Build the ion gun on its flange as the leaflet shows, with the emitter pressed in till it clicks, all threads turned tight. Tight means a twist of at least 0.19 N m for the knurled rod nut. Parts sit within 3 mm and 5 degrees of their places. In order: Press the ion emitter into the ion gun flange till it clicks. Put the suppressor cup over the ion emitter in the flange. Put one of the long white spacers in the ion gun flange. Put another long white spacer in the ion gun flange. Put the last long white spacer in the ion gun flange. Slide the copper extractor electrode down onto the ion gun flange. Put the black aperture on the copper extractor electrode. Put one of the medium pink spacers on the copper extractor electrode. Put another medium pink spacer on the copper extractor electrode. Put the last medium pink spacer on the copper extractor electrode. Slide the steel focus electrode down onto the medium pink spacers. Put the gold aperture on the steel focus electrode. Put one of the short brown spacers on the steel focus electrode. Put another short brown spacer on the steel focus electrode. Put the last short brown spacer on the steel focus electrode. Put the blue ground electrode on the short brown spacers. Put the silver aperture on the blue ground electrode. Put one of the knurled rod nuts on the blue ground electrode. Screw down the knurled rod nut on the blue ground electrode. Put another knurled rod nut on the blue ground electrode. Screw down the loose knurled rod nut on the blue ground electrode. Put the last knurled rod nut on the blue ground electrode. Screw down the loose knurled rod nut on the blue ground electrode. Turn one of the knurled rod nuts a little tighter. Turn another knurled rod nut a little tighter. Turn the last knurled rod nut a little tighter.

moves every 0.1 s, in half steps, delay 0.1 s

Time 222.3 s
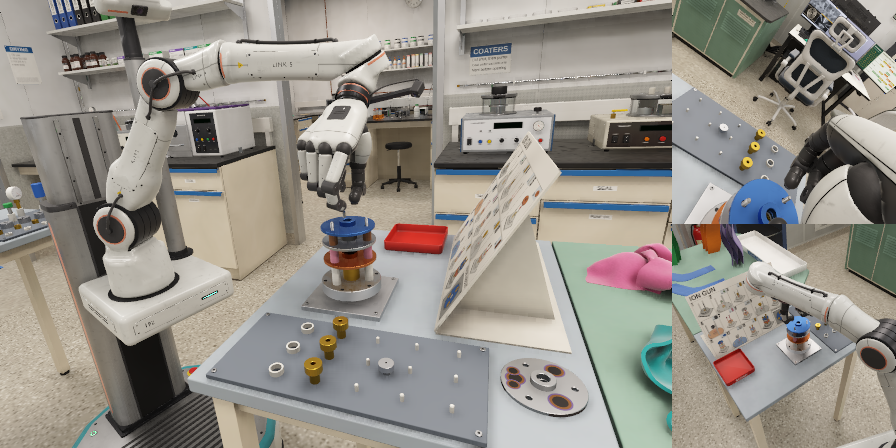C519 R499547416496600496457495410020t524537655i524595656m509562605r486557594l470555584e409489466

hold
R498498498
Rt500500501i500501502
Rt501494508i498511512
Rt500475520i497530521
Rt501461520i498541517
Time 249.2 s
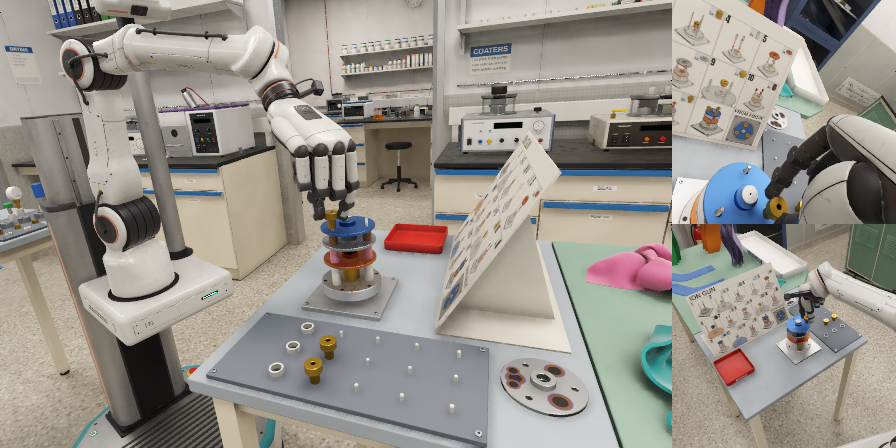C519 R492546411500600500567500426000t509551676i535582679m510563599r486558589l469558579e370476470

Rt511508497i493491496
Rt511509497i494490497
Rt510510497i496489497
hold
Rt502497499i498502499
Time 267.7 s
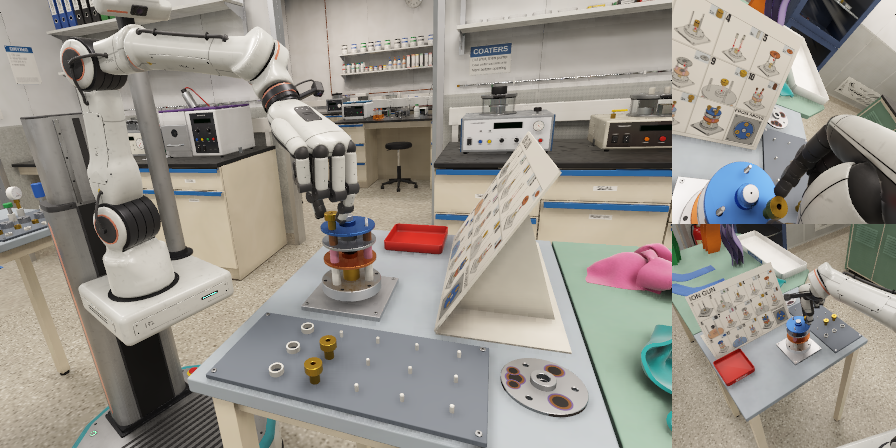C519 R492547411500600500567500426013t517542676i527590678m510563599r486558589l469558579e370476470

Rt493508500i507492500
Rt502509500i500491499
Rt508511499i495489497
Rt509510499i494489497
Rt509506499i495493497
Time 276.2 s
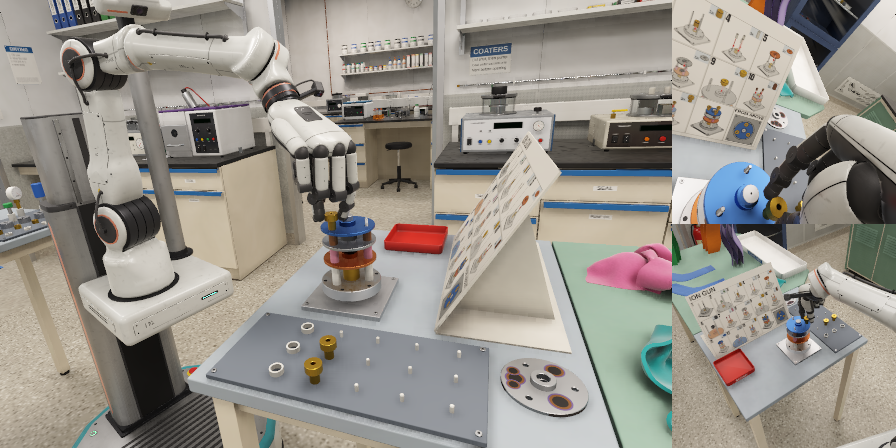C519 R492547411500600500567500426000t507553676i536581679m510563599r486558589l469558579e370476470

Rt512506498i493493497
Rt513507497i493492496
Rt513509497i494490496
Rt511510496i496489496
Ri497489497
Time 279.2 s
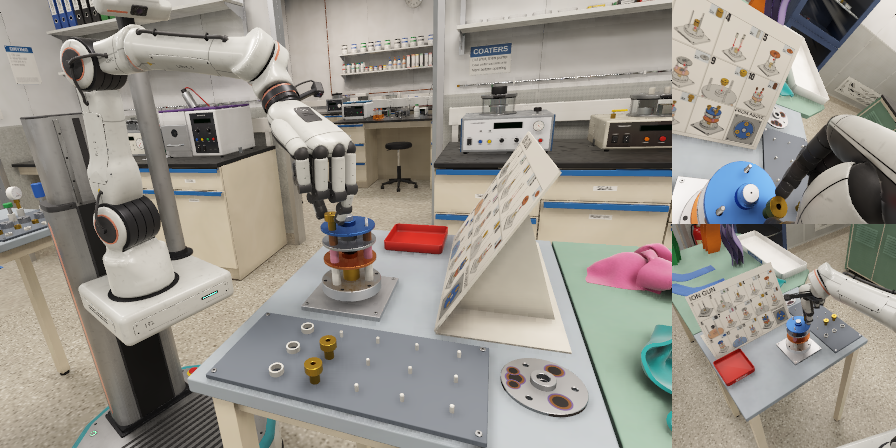C519 R492547411500600500567500426013t521542676i523590678m510563599r486558589l469558579e370476470

Rt485508500i515493500
Rt490509500i510492500
Rt498509500i502491499
Rt506510499i496489498
Rt509511499i494489497
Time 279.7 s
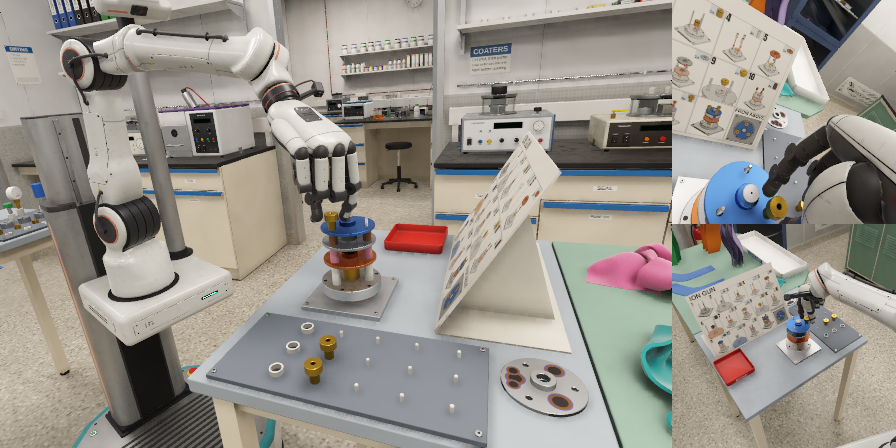C519 R492547411500600500567500426000t504552676i539581678m510563599r486558589l469558579e370476470

Rt510506500i495492498
Rt510506499i495492497
Rt511506499i495492497
Rt511506498i494492496
Rt512507497i493492496
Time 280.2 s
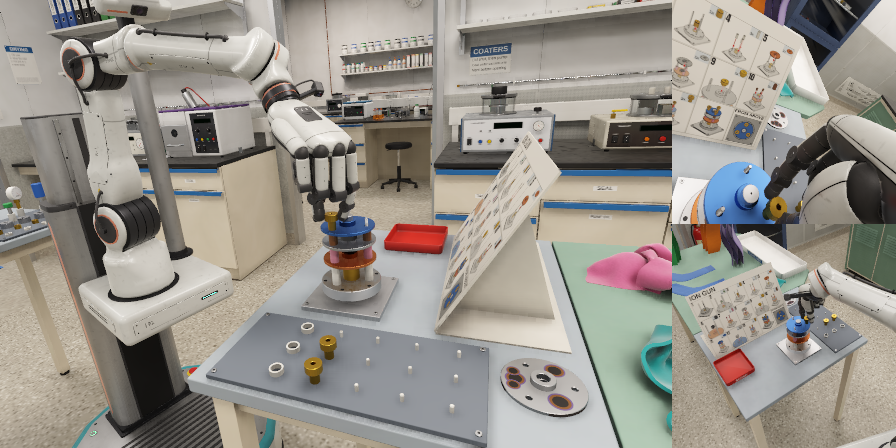C519 R492547411500600500567500426000t508551677i535582679m510563599r486558589l469558579e370476470

Rt512507497i493491496
Rt511509497i494490496
Rt510510497i495489497
hold
Rt502499499i497501499
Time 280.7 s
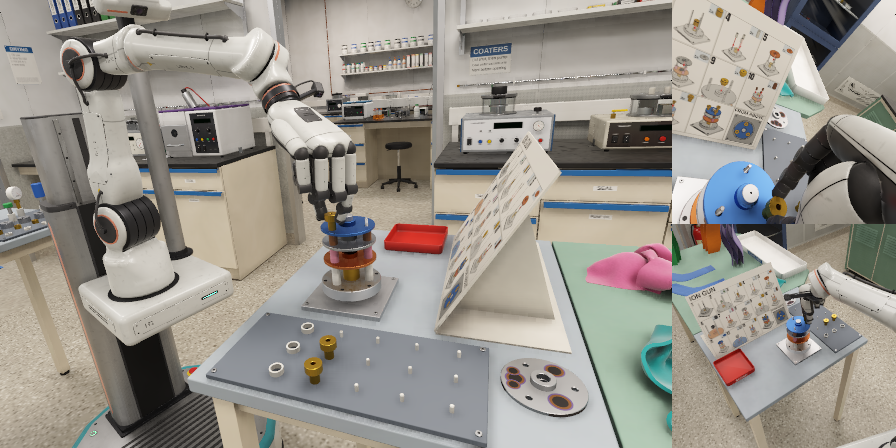C519 R492547411500600500567500426006t519547677i525586679m510563599r486558589l469558579e370476470

Rt501496499i499504499
Rt500495499i500504499
Rt496497500i505502500
Rt489501500i511499500
Rt484506500i514494500
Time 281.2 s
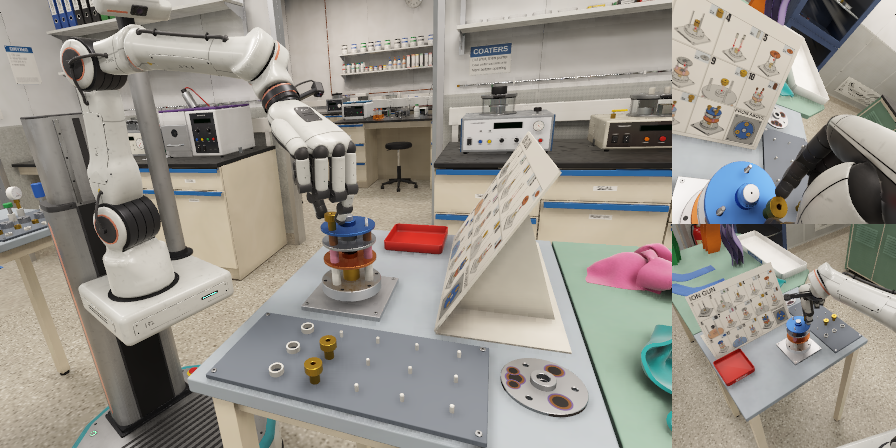C519 R492547411500600500567500426013t520542676i524590678m510563599r486558589l469558579e370476470

Rt486509500i512492500
Rt494509500i505492500
Rt503510500i498491499
Rt509511499i495489497
Rt510506500i495492498
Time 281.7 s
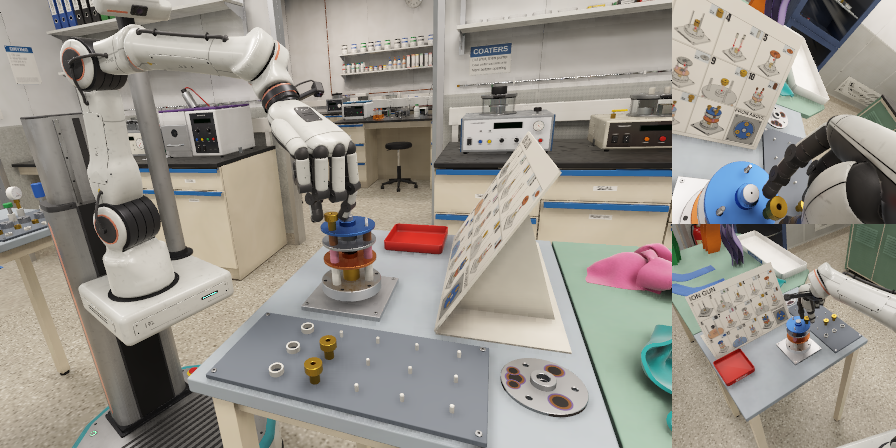C519 R492547411500600500567500426000t505553676i538580678m510563599r486558589l469558579e370476470

hold
Rt509505499i495493497
Rt510505498i494493496
Rt512505497i494493496
R496500500t512506497i493492496
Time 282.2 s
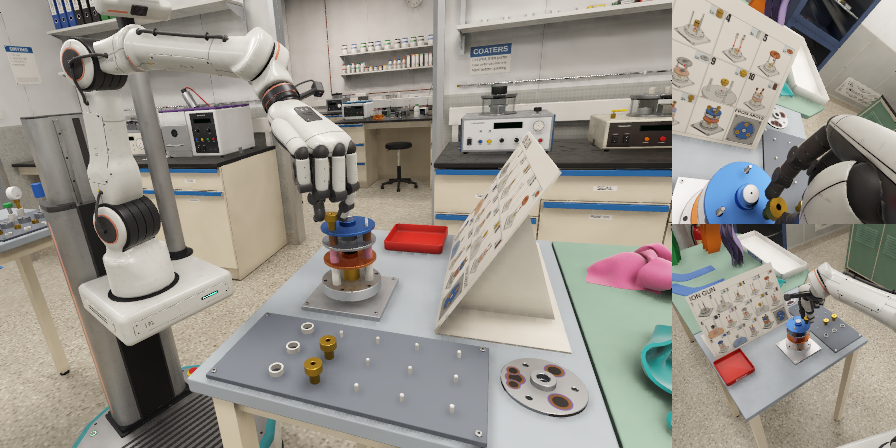C519 R492547411500600500567500426000t509552676i534582679m510563599r486558589l469558579e370476470

Rt513507498i494491497
Rt512509498i494490497
Rt511510497i496489497
Rt505499500i497500500
Rt503497499i499502499
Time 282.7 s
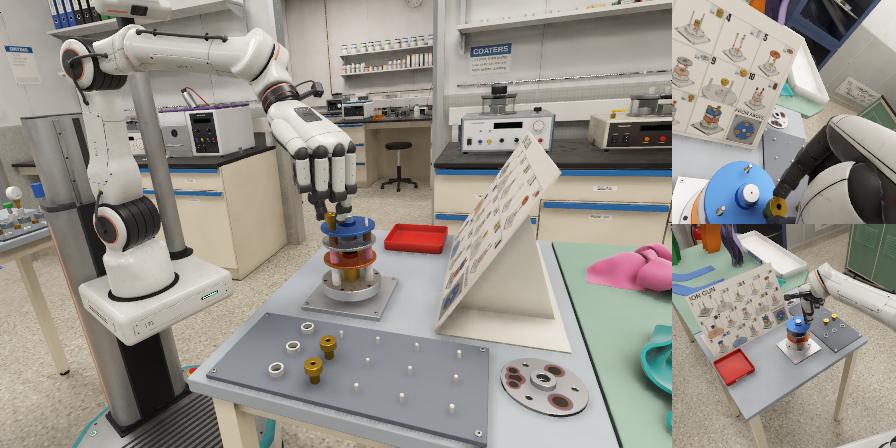C519 R492547411500600500567500426007t519547676i523587679m510563599r486558589l469558579e370476470

Rt501495499i500504499
Rt498496500i503503500
Rt491499500i508500500
Rt485504500i513495500
Rt485508500i514492500
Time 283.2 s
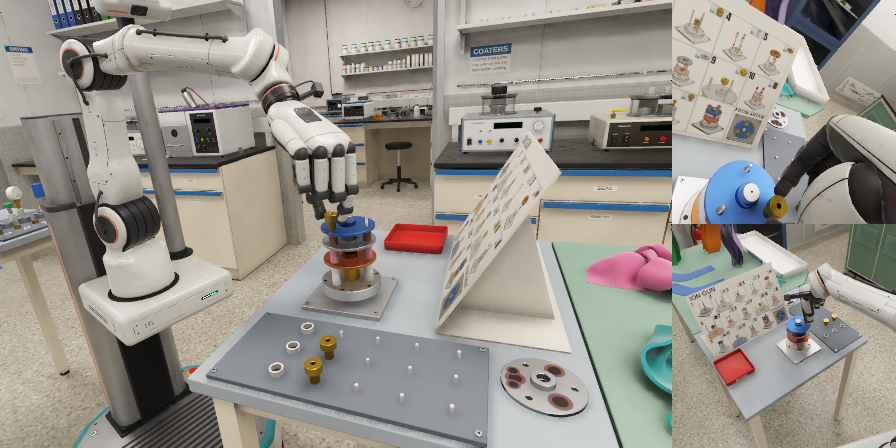C519 R492547411500600500567500426014t518542676i526590679m510563599r486558589l469558579e370476470

Rt491509500i508492499
Rt500510500i501491499
Rt507511499i495490498
Rt509510499i494489497
Rt509505500i495492498
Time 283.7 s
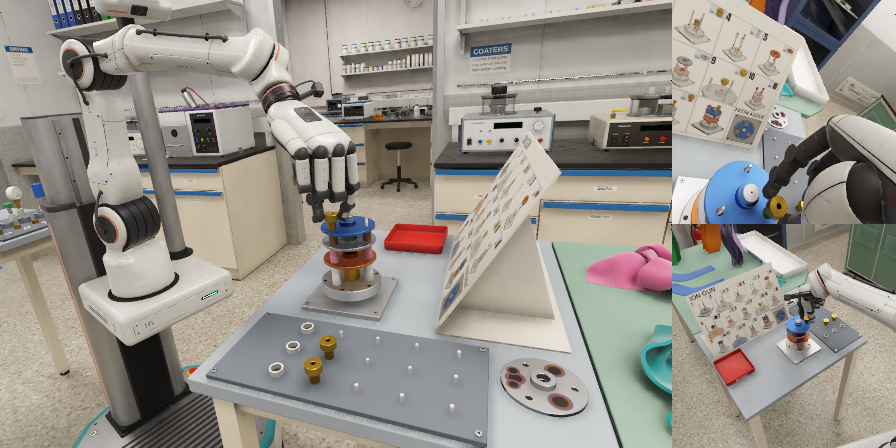C519 R492547411500600500567500426000t506554676i538580678m510563599r486558589l469558579e370476470

Rt509505499
Rt510505499i495493497
Rt512505498i494493496
Rt513505498i493493496
Rt513506497i493492496
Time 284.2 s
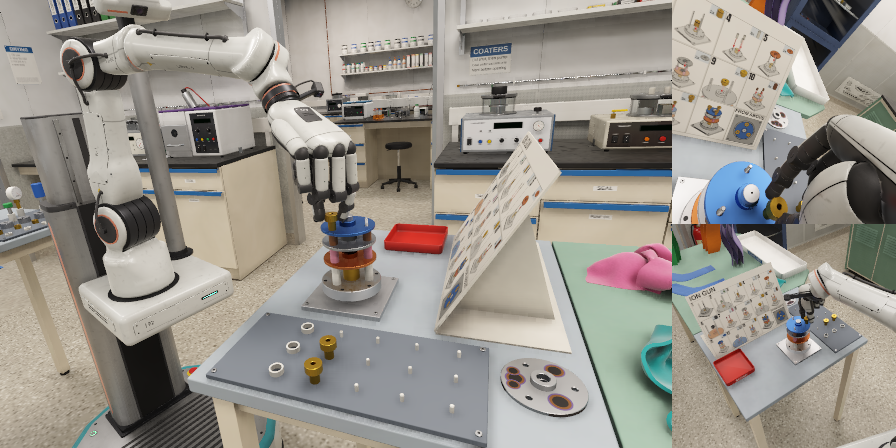C519 R492547411500600500567500426000t509552676i534582679m510563599r486558589l469558579e370476470

Rt513508497i494491496
Rt512509497i495490496
Ri497489497
Rt504497500i497501500
Rt503495500i499504500
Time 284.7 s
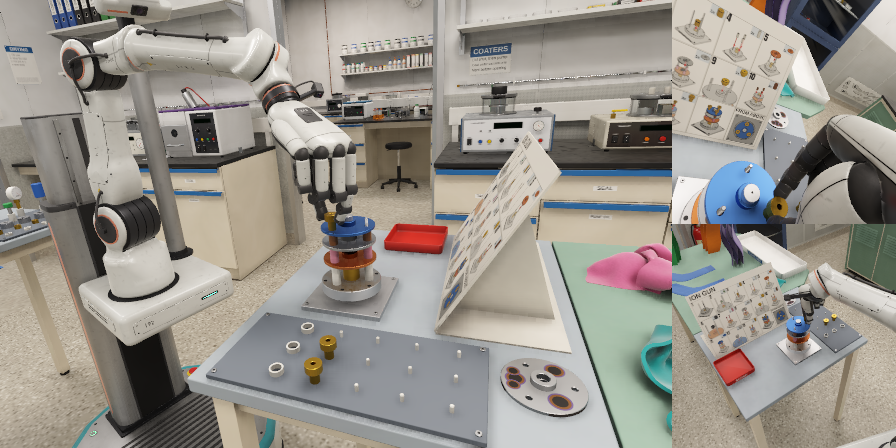C519 R492547411500600500567500426006t519547676i523586678m510563599r486558589l469558579e370476470

Rt501495500i501504500
Rt495497500i506502500
Rt488502500i512498500
Rt484507500i514493500
Rt488509500i511491499
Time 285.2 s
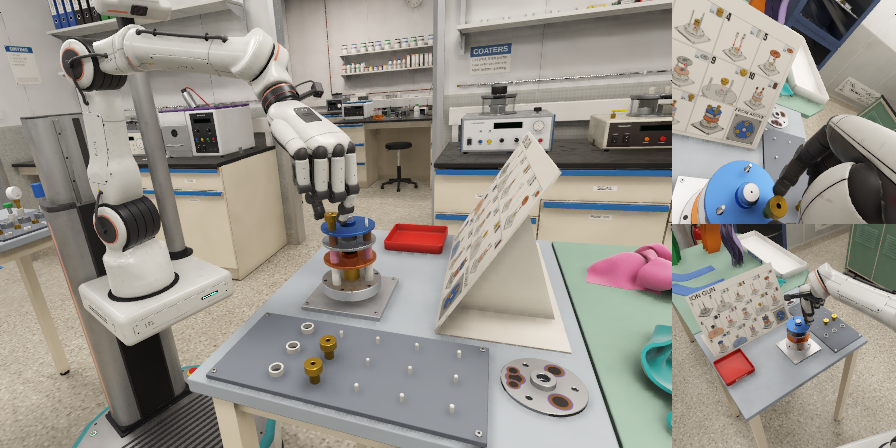C519 R492547411500600500567500426013t515543676i529590679m510563599r486558589l469558579e370476470

Rt496509500i503491499
Rt504510499i497490498
Rt509511499i494489498
Rt509506500i495492498
Rt509505500
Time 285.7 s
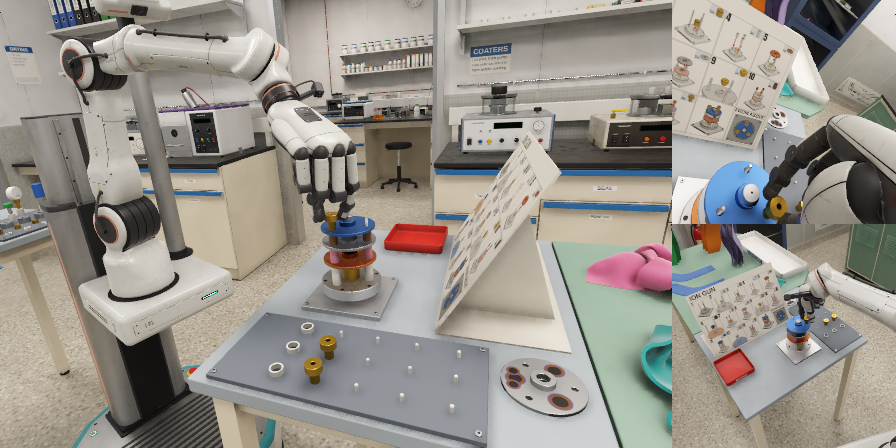C519 R492547411500600500567500426000t506554676i537579678m510563599r486558589l469558579e370476470

Rt510505499i495493497
Rt511505498i494493496
Rt512505498i493493496
Rt513505498i493493497
Rt514506498i493492497
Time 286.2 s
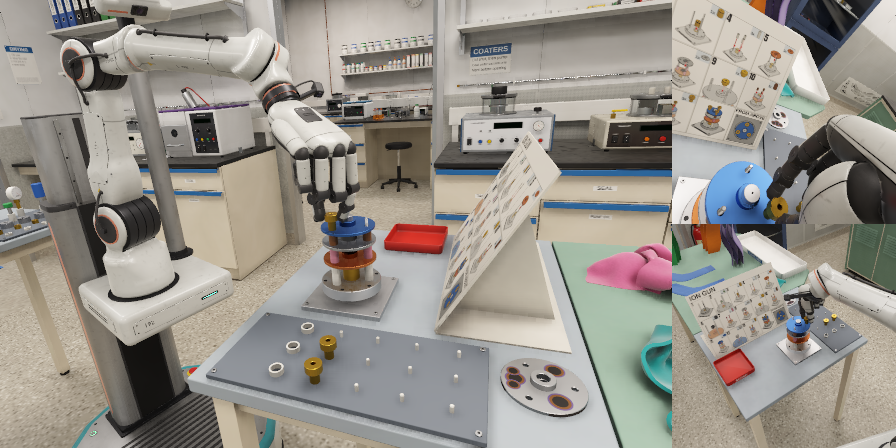C519 R492547411500600500567500426000t509552676i532583678m510563599r486558589l469558579e370476470

Rt514508498i494491497
Rt513509497
Rt509509498
Rt507503499i500495498
Rt506496500i499503499
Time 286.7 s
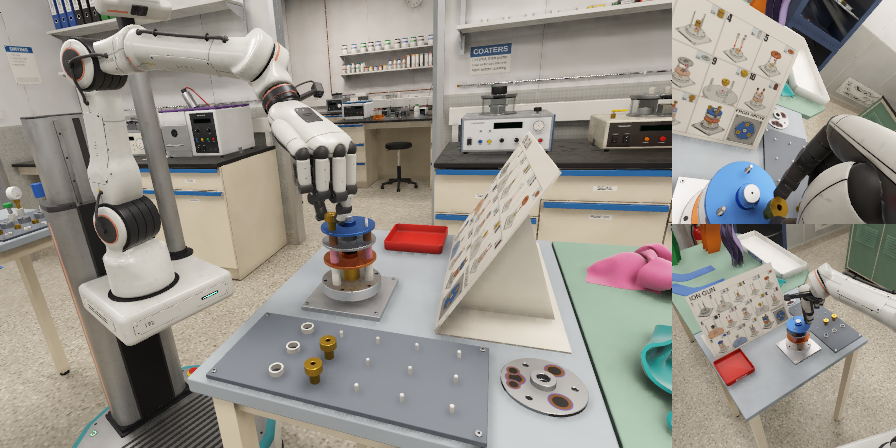C519 R492547411500600500567500426006t516548676i523586679m510563599r486558589l469558579e370476470

Rt505494500i499504499
Ri499503500
hold
hold
hold
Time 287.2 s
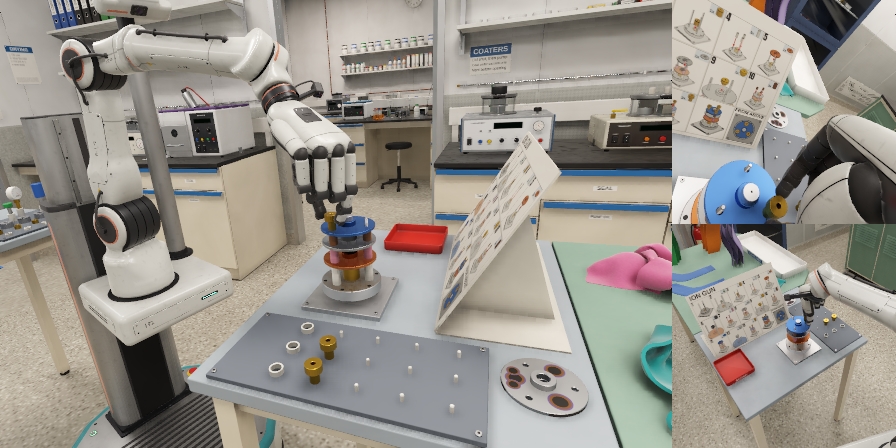C519 R492547411500600500567500426014t521542676i522591678m510563599r486558589l469558579e370476470

Rm500500501
Rt500500501i499500500m499500503r500500503l500499502
Rl500500502
Rm499500503r500500503l500500502
R498486500m500500503r500500503l501500502
R498472498t501499500i500502500
R497454492t501495500i500505500m500499502l501499501
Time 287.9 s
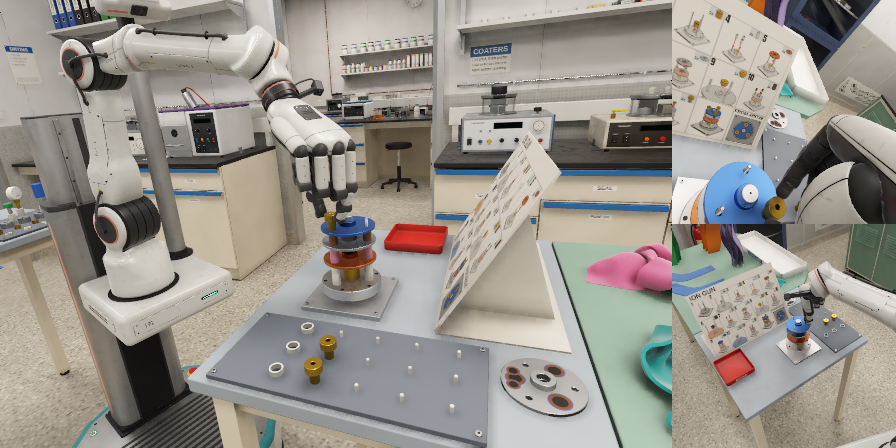C519 R492545411500600500567500426014t521542677i522591678m509563603r486558593l469557583e370476470

R497444484t500495500m500499502l500499501
R496454470
R495474456l501499501
R496502448l501499501
R496526446
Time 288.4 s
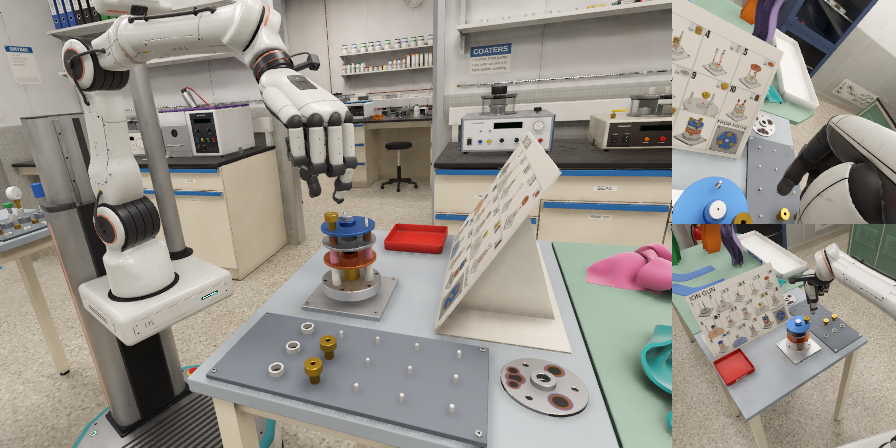C519 R491535403500600500567500426021t521537677i522595678m509562606r486558594l470556584e371476469

R494552442
R494570438
R494582438500500498500
R494582438
R492582438
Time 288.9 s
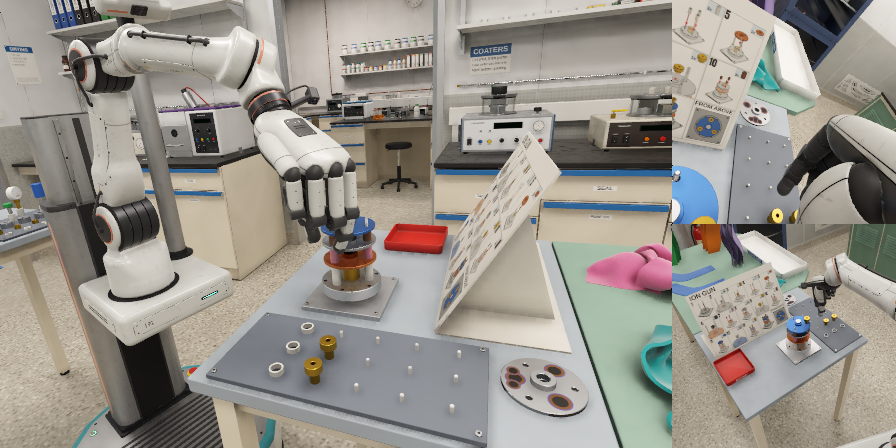C519 R490552387500600501567501426021t521536677i522596678m509562606r486557594l470555585e377477464

R494580438
R494576442
R494570448
R495552462
R496534476
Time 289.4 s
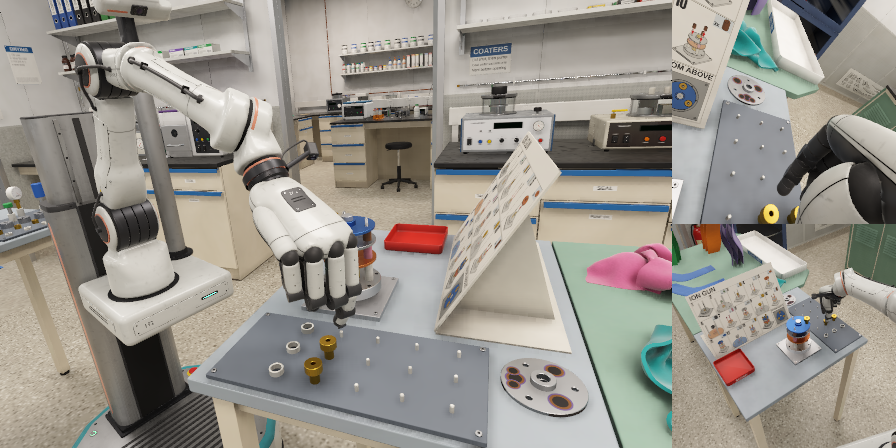C519 R489573371500600502567501426021t521536677i522596678m509562606r486557594l470555585e386480455

R495514488
hold
hold
hold
hold
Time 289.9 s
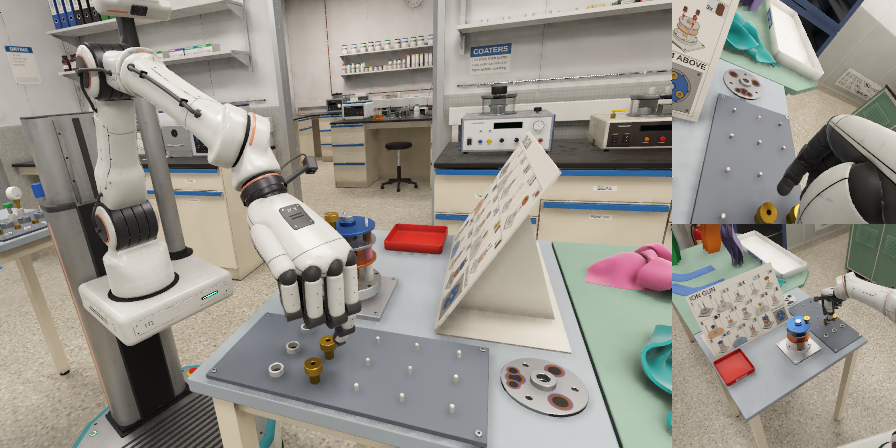C519 R489576369500600501567500426021t521536677i522596678m509562606r486557594l470555585e387481453

hold
R498510502
R498524502
R500530502500502500500
R500522502
R498512502
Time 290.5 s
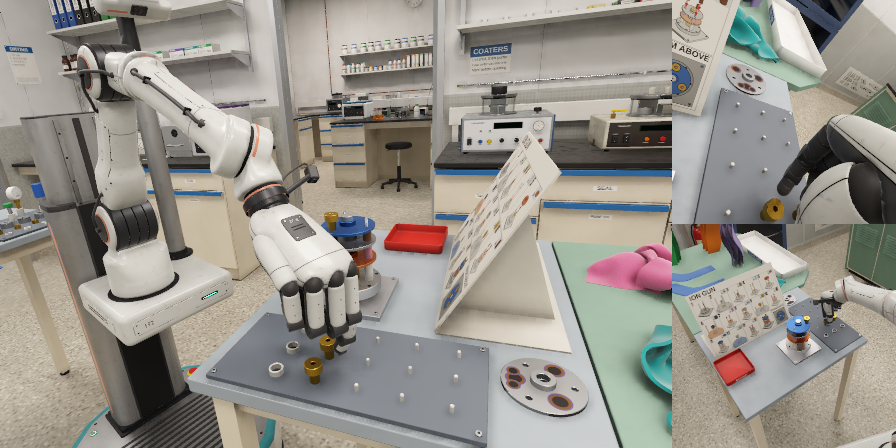C519 R489581369500600501567501426021t521536677i522596678m509562606r486557594l470555585e388482452

hold
hold
hold
Rt500504500i499496500
Rt500506500i500494500
Ri500493500
